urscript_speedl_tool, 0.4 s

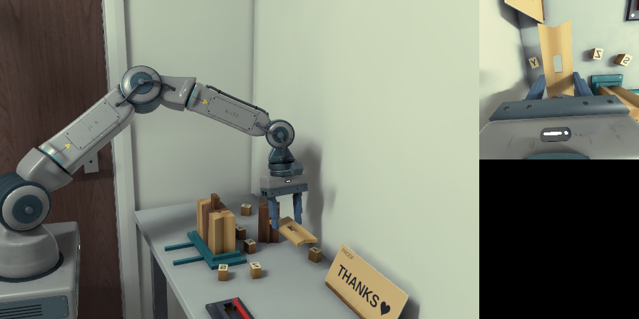R 125 596 1247, 10 97 -21, -91 0 -42, 55. Camera 703, 0 33 95, 100 -1 0

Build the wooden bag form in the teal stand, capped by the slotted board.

speedl(in_tool([-0.049, 0.086, -0.195, 0.00, 0.01, 0.04]), a=5)
rq_move(156)
